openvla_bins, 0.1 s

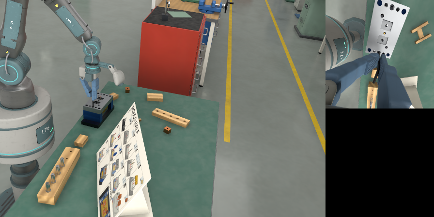R -328 -56 1474, -10 86 51, 95 22 -20, 4. Base. Camera 924, 11 -84 -53

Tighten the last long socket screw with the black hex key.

128 128 128 133 94 107 0 128 128 128
